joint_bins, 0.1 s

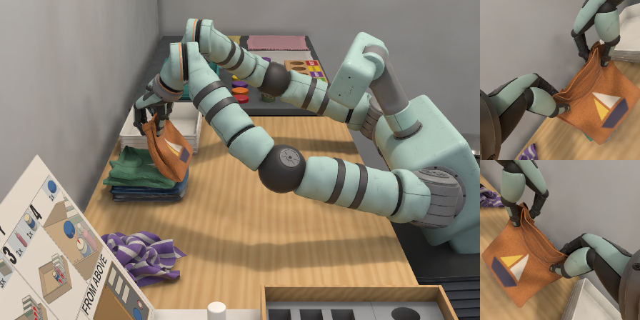R joints 131 43 -52 60 107 -107 72, 740 -54 164, -4 15 -99, 98 17 -1, 3, tips 13 32 104, 18 47 105, 3 47 106. L joints 128 38 -40 54 103 -110 61, 747 52 163, -6 -15 -99, -95 31 1, 2, tips 14 -33 104, 13 -49 105, 3 -46 105. Torso joints 12. Base. Camera 563 1362 662, 0 -92 -40, -100 0 0

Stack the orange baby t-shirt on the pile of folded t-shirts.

128 124 128 120 125 131 121 0 128 128 128 128 128 128 128 128 128 129 124 128 118 124 132 120 0 128 126 126 128 130 127 128 129 128 128 128 128 128
